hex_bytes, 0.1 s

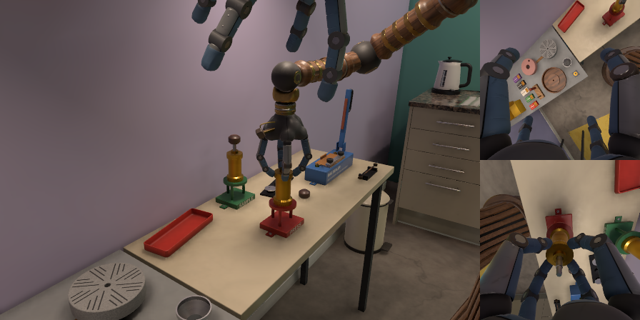R 124 437 1038, 0 100 0, -2 0 100, 49, tips 0 -34 178, 34 0 177, 0 34 177, -35 0 177. L 28 41 535, -36 90 24, 54 -1 84, 195, tips 0 110 179, 110 0 179, 0 -110 179, -110 0 179. Base. Camera 627, -1 36 93, 100 1 0

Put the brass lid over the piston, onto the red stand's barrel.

8018018047F88087F1D378007AE82886180984280886E84779E808840800800800800800800000800800800800800800800800800800800800800800800
